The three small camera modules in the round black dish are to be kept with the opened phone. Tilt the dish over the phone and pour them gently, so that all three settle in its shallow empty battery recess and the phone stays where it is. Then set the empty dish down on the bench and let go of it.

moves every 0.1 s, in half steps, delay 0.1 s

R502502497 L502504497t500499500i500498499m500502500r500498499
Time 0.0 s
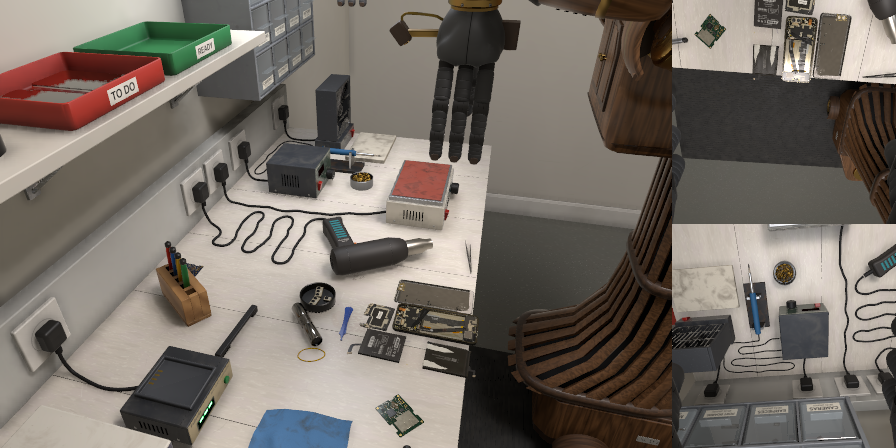C533 R511545549500600500472500404126t500425645i523574647m500574647r477574647e592516559 L539565410500600500528500596126t500576645i523426647m500426647r477426647e614531373

Lt500502498i500485493m500504500r500485493
Li500483491m500504500r500483491
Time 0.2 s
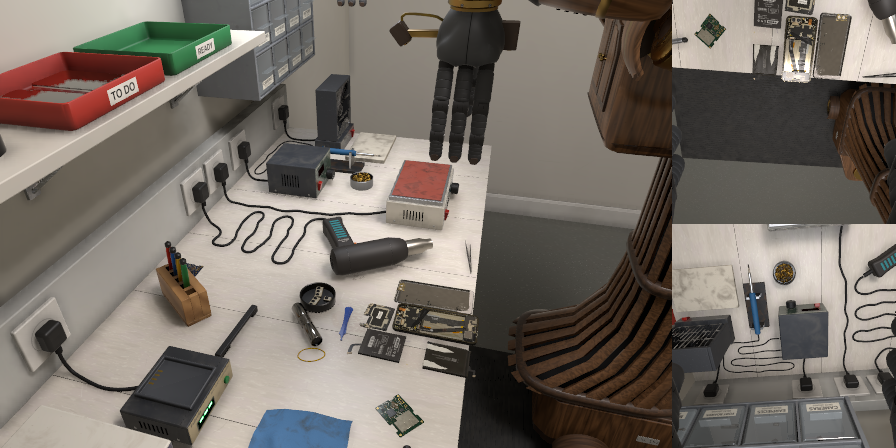C533 R511545549500600500472500404126t500425645i523574647m500574647r477574647e591517559 L539565410500600500528500596126t500576644i523418643m500429647r477418643e614530374

L504502495t500501498i500483490m500505500r500483490
Lt500498500i500484489m500506501r500484489
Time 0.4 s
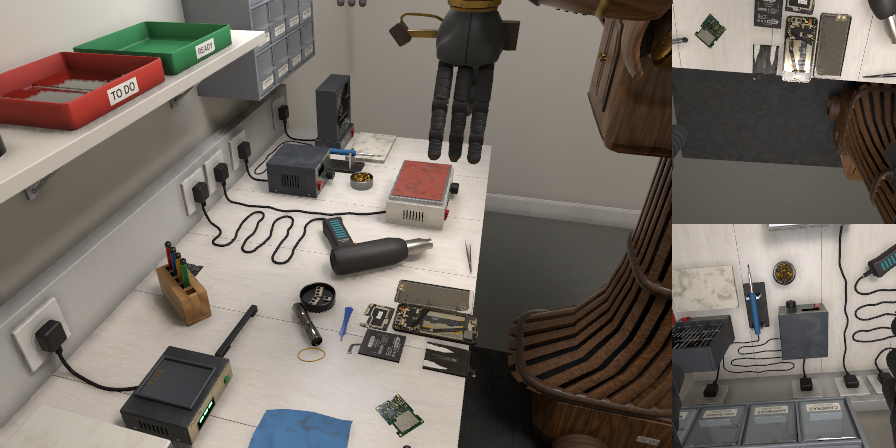C533 R511545549500600500472500404126t500425645i523574647m500574647r477574647e591517559 L539565410500600500528500596126t500576643i523408637m500432647r477408637e614531373

Lt500496501i500486490m500507501r500486490
Lt500496501m500507500
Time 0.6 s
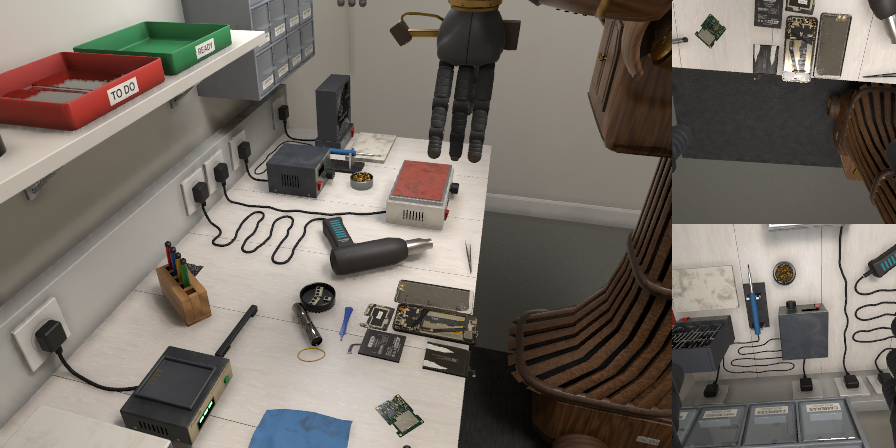C533 R511545549500600500472500404126t500425645i523574647m500574647r477574647e591517559 L539565410500600500528500596122t500575644i523400632m500435647r477400632e614531373

Lt500497501m500506500
Lt500497500i500497497m500506499r500497497
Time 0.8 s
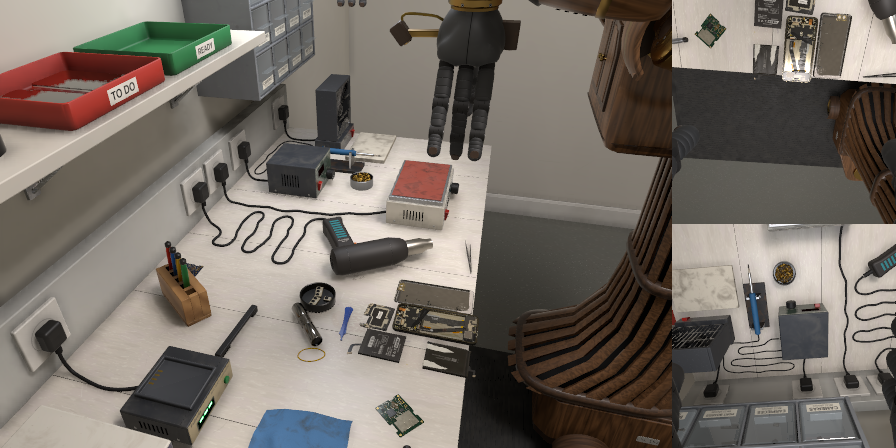C533 R511545549500600500472500404126t500425645i523574647m500574647r477574647e591517559 L539565410500600500528500596115t500573644i523398630m500440647r477398630e614531373

Lt500496500m500506499
Lt500495500m500506499
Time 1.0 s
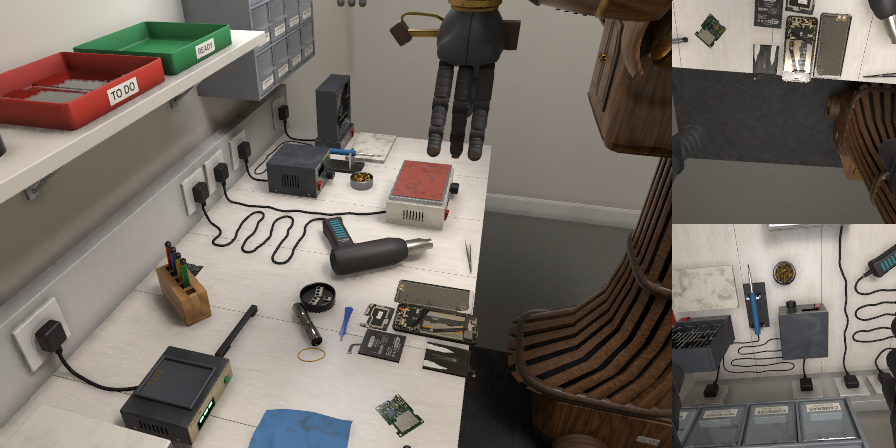C533 R511545549500600500472500404126t500425645i523574647m500574647r477574647e591517559 L539565410500600500528500596109t500571644i523398630m500444647r477398630e614531373

Lt500493501
Lt500492501m500502500
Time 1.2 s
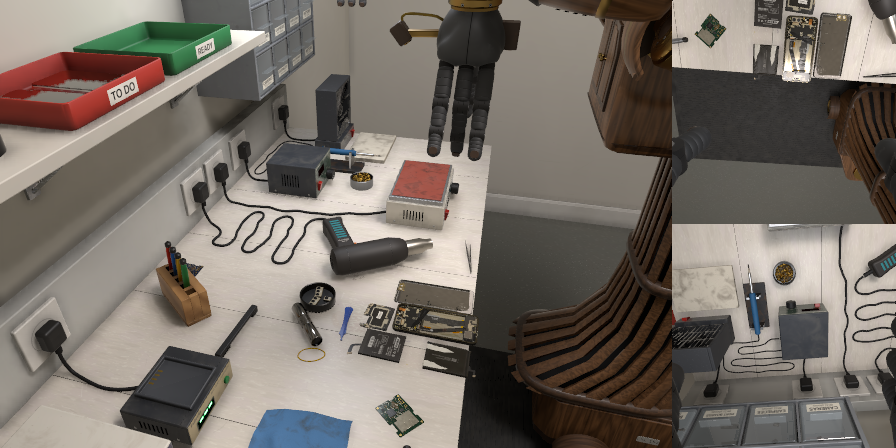C533 R511545549500600500472500404126t500425645i523574647m500574647r477574647e591517559 L539565410500600500528500596102t500566645i523398629m500447646r477398629e614531373

Lt500492501
Lt500492500
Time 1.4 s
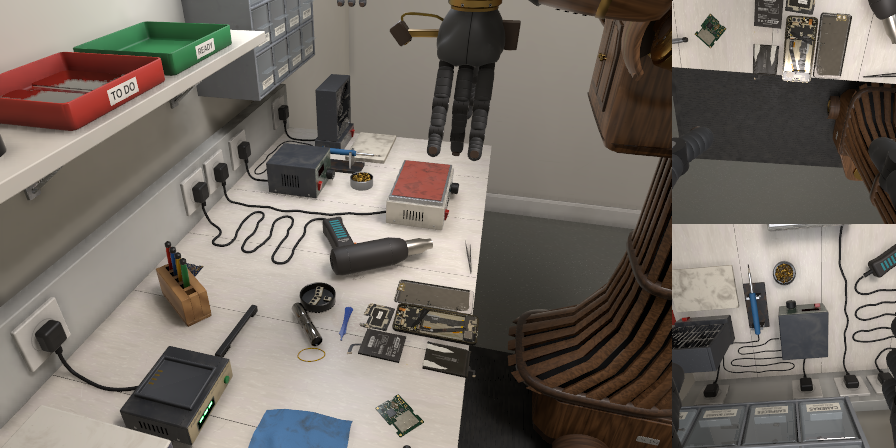C533 R511545549500600500472500404126t500425645i523574647m500574647r477574647e591517559 L539565410500600500528500596097t500562645i523397629m500447646r477397629e614531373

Lt500492500
L505504494t500493499
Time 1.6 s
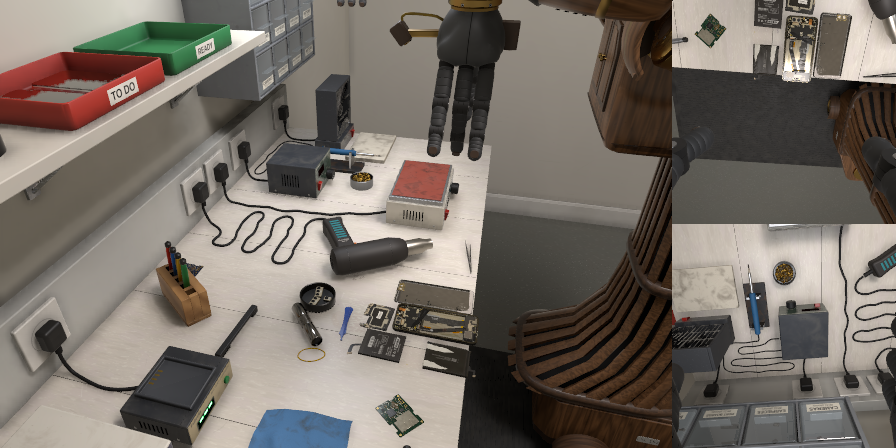C533 R511545549500600500472500404126t500425645i523574647m500574647r477574647e591517559 L539565410500600500528500596093t500558645i523397629m500447646r477397629e614531373

L505506494
hold
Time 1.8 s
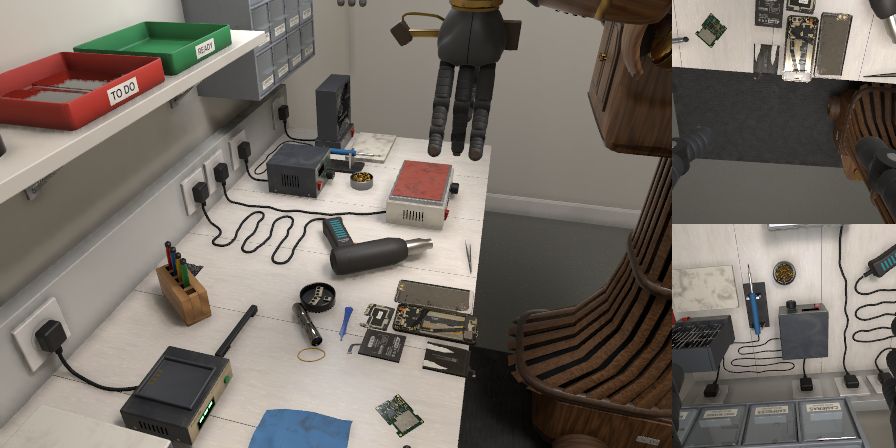C533 R511545549500600500472500404126t500425645i523574647m500574647r477574647e591518559 L540566409500600500528500596089t500554645i523397629m500447646r477397629e614533373

hold
hold
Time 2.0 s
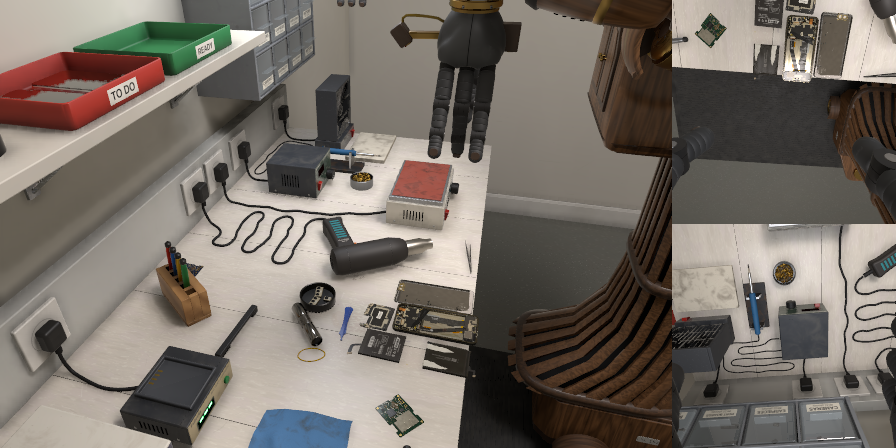C533 R511545549500600500472500404126t500425645i523574647m500574647r477574647e591518559 L540566409500600500528500596088t500554645i523397629m500447646r477397629e614533373

R501508498 L490520500517494498500
R498518499498500499500 L472538504535486494500
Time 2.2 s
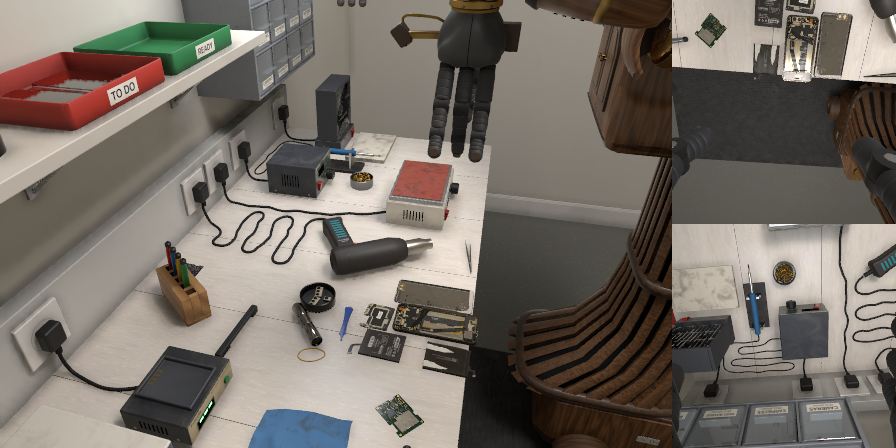C533 R511546549500600500472500404126t500425645i523574647m500574647r477574647e591518559 L538568410501600509525491596088t500554645i523397629m500447646r477397629e612536373

R490534497496500499500 L456550504548478494500e467578500
R483548499496500499500e485538509 L447552510553472493500e473576502
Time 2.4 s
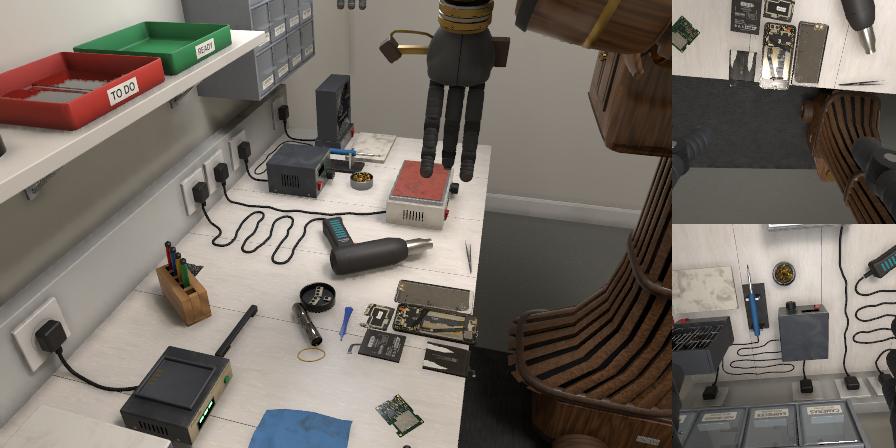C533 R509550549501600498472498404126t500425645i523574647m500574647r477574647e590519559 L532573412502596528516472595088t500554645i523397629m500447646r477397629e609544372

R483558502496502499500e473560512 L444554517556468493500e482544504
R485562503494502498500e481554511 L448550515552466492500e490528503
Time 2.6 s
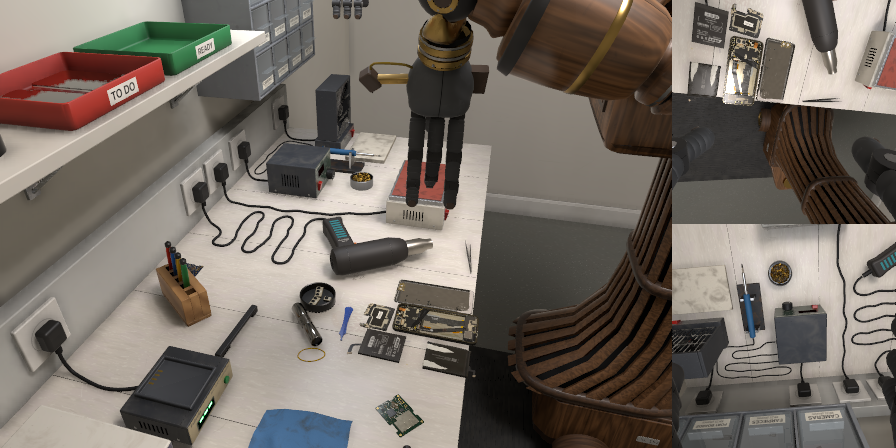C533 R507555549501600496471497404126t500425645i523574647m500574647r477574647e588526561 L527577413501590543506457590088t500554645i523397629m500447646r477397629e608550373

R489562504494500498500e484542511 L471530508531478496500
R489558501494500498500e490532510 L493510500510492500500
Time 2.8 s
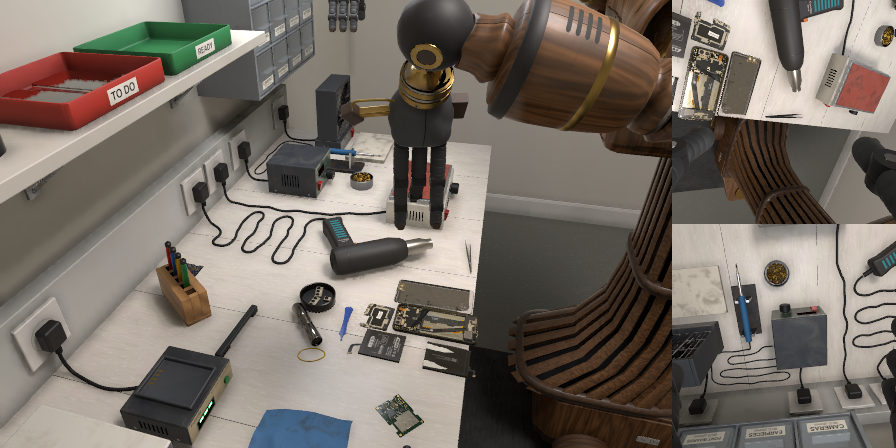C533 R506562550502600494471495404126t500425645i523574647m500574647r477574647e586531562 L523581415499584555497445584088t500554645i523397629m500447646r477397629e607553373

R493538500e495516506 Le500502500
Re499504502 Le499506502
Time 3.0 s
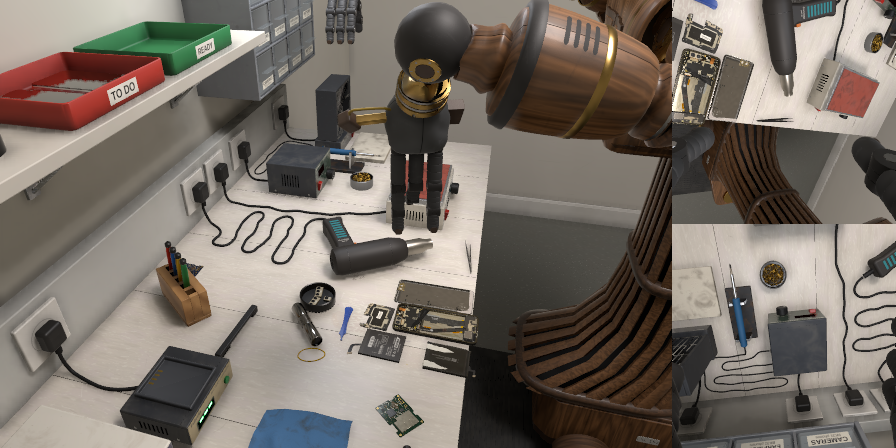C533 R505567551503600492471493405126t500425645i523574647m500574647r477574647e586533562 L523581415499584555496445584088t500554645i523397629m500447646r477397629e607552373

R502502497 Le497510500
Re502498501
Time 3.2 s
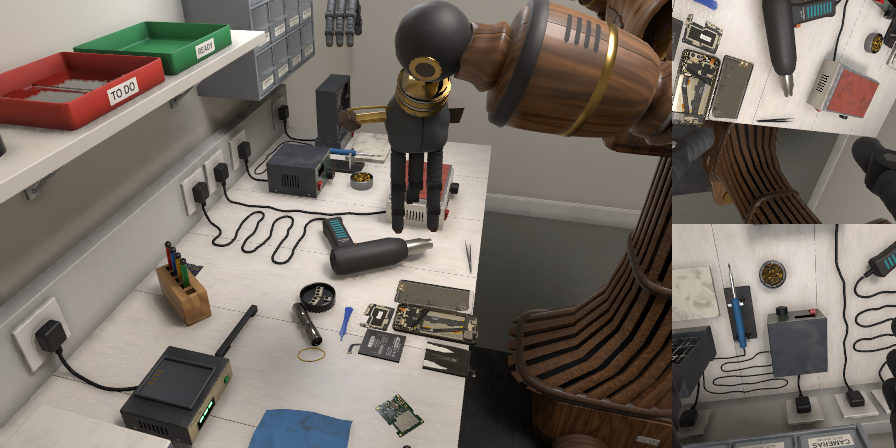C533 R505567551503600492471493405126t500425645i523574647m500574647r477574647e586532562 L523581415499584555497445584088t500554645i523397629m500447646r477397629e607553373

Re499504502
Re499508504 L504502498500500500500
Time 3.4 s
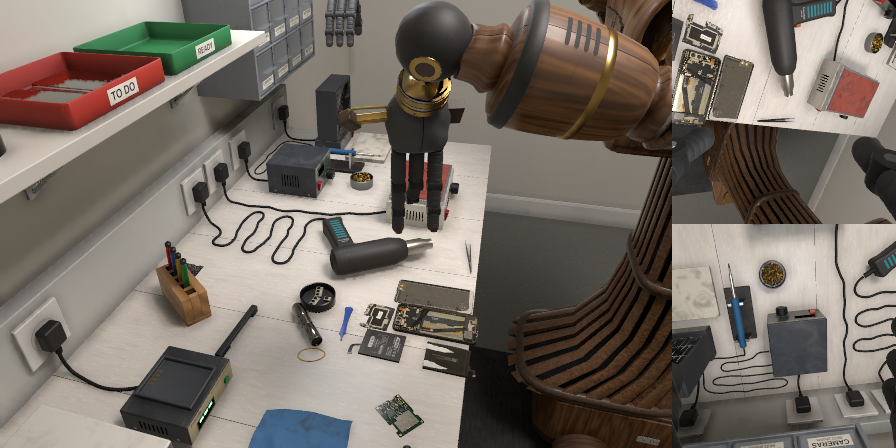C533 R505567550503600492471493405126t500425645i523574647m500574647r477574647e586532562 L523581415499584555497445584088t500554645i523397629m500447646r477397629e607553373

hold
R501504498 L491512505509496502500
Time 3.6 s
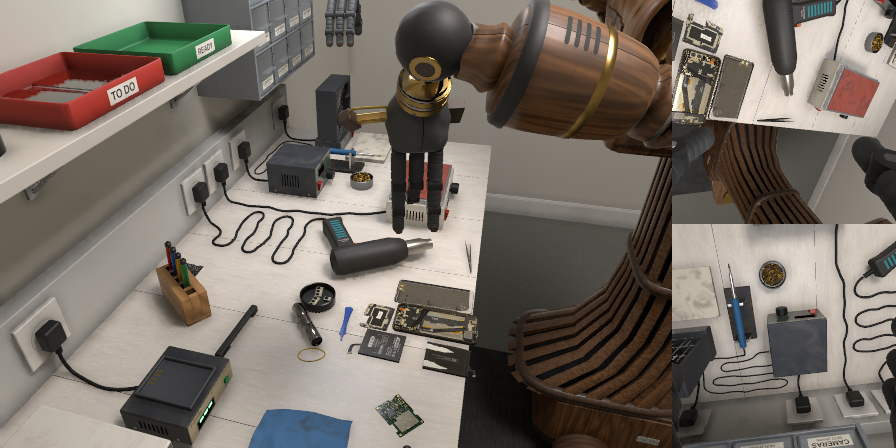C533 R505567551503600492471493405126t500425645i523574647m500574647r477574647e585533562 L523581415499584555496445584088t500554645i523397629m500447646r477397629e607552373

R501510498500500500500 L471532515525490504500
R498518496497502500500 L451546525539482505500
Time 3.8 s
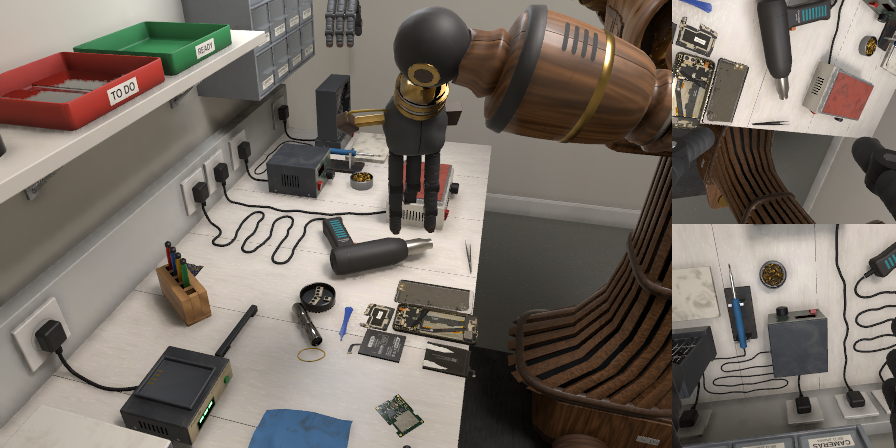C533 R505568551503600492471493405126t500425645i523574647m500574647r477574647e586533562 L520583417496579561495438579088t500554645i523397629m500447646r477397629e606557374

R495530496 L436552534548474507500
R494538501497502498500 L430552539552468505500
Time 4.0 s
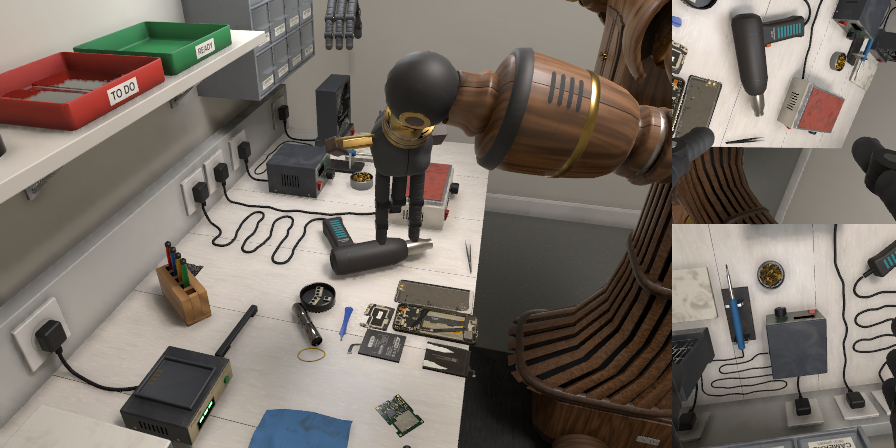C533 R504572550503600491470492405126t500425645i523574647m500574647r477574647e585537563 L511590423485563576488422562088t500554645i523397629m500447646r477397629e604565375

R496538502 L431552538554464501500
R499534502497500500500e494526505 L437548532554460496500
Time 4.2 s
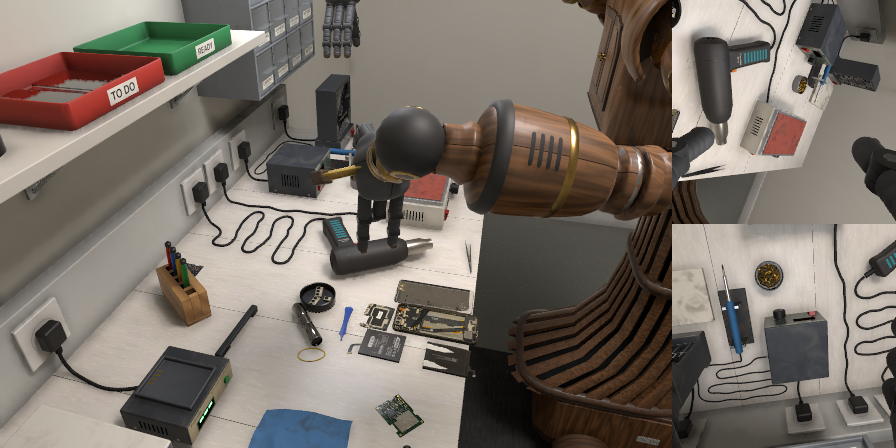C533 R503576551504599490469491405126t500425645i523574647m500574647r477574647e585536563 L503595427474546585480411542088t500554645i523397629m500448646r477397629e603575378

R498538499496502499500 L442544526551456489500
R497534500 L446542521549456485500
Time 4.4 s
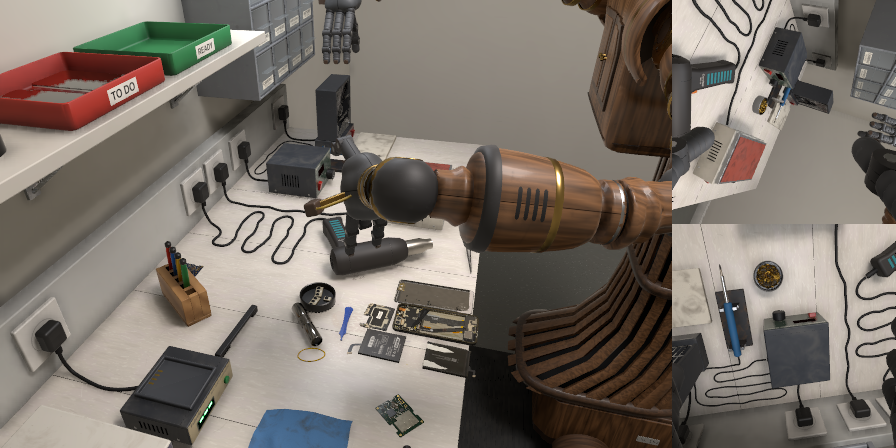C533 R503580551504599488468490406126t500425645i523574647m500574647r477574647e584541564 L496599430462531587470407520088t500554645i523397629m500448646r477397629e604582380

R498522499497500500500 L454536517546456483500
R501512498 L462530514546456480500
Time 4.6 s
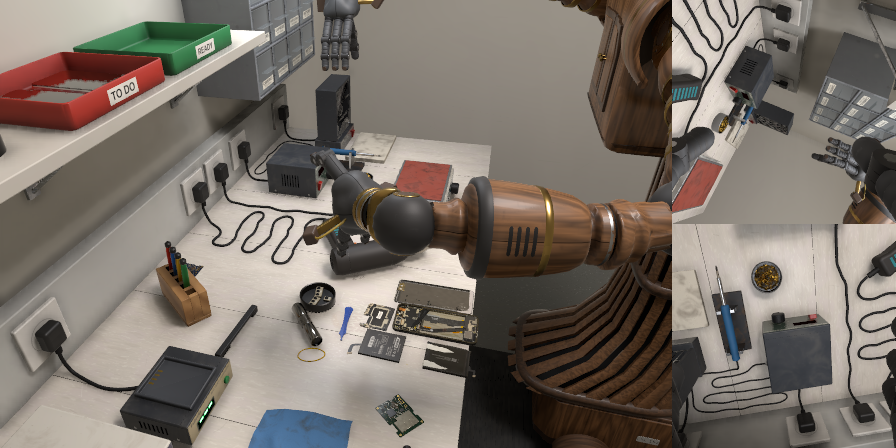C533 R502582551504599487469489406126t500425645i523574647m500574647r477574647e584543564 L491602432450519584462408498088t500554645i523397629m500448646r477397629e606588381

R504506498 L468526508547456475500
L474522508546458473500
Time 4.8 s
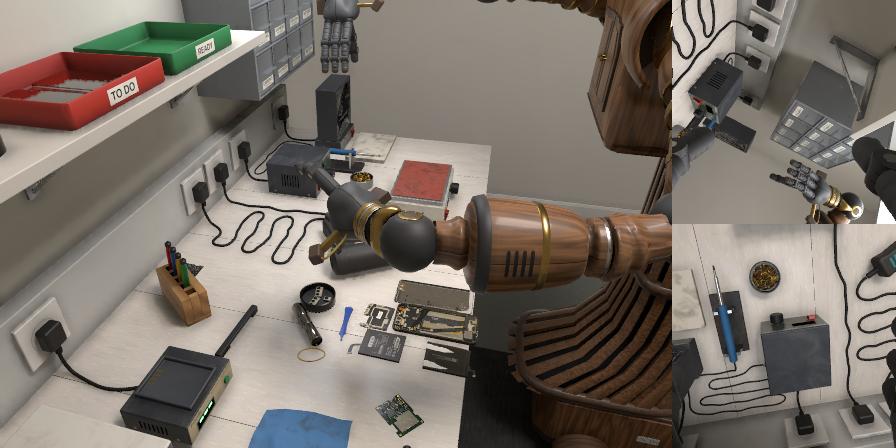C533 R502582551504599487469489406126t500425645i523574647m500574647r477574647e584544564 L488604433441512580457412481088t500554645i523397629m500448646r477397629e608592382

L478520509544460473500
L481516508544460473500
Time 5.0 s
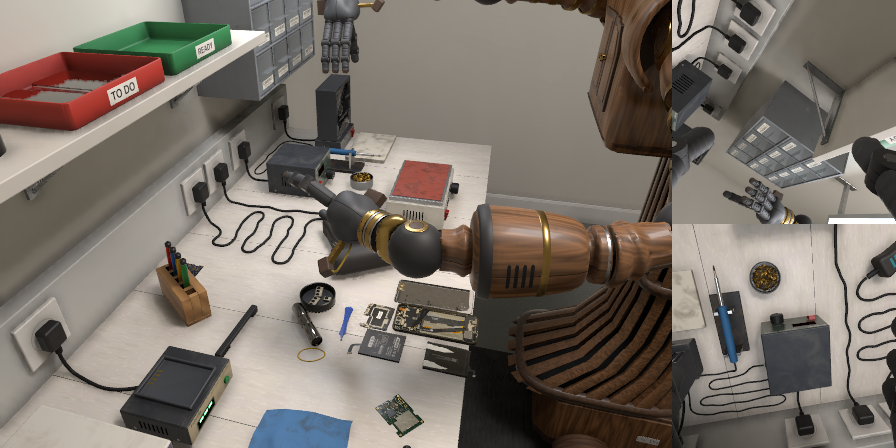C533 R502582551504599487469489406126t500425645i523574647m500574647r477574647e584545564 L485606434430506571452422460088t500554645i523397629m500448646r477397629e611594382

L487514507545458471500
L490512507545458471500
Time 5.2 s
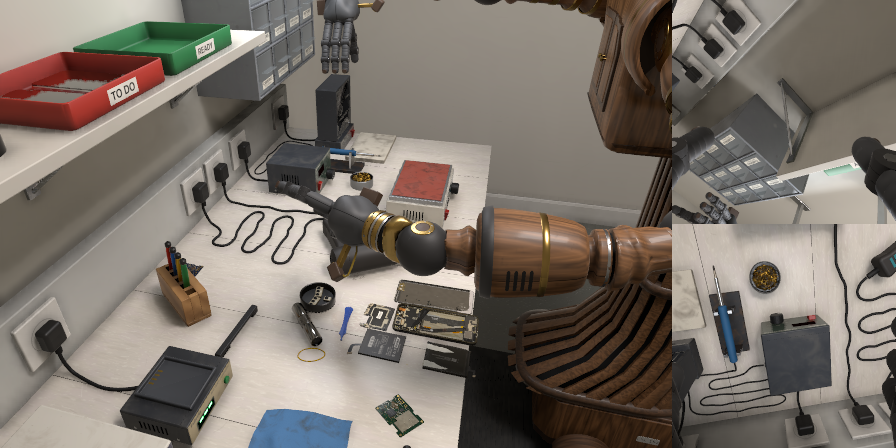C533 R502582551504599487469489406126t500425645i523574647m500574647r477574647e584545564 L483607435420503560452436440088t500554645i523397629m500448646r477397629e613596383

L492512507544458473500
L496512505544458473500
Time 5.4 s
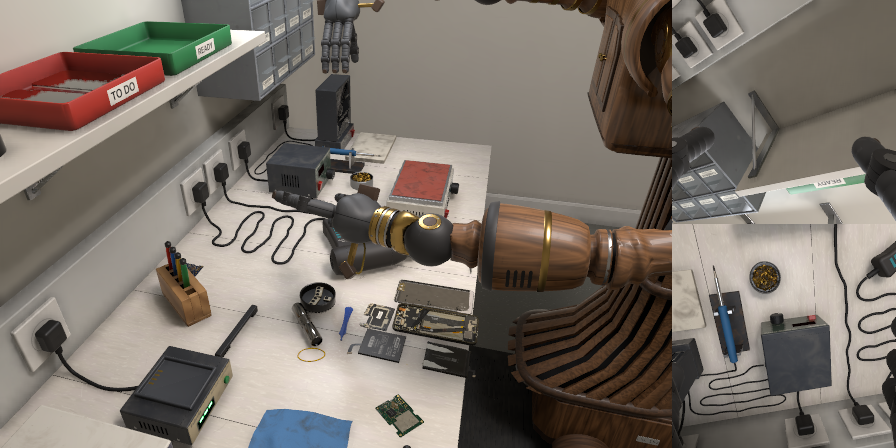C533 R502582551504599487469489406126t500425645i523574647m500574647r477574647e584545564 L482608436412502547457452423088t500554645i523397629m500448646r477397629e615599384

L500510503542456474500
L503508500541456476500
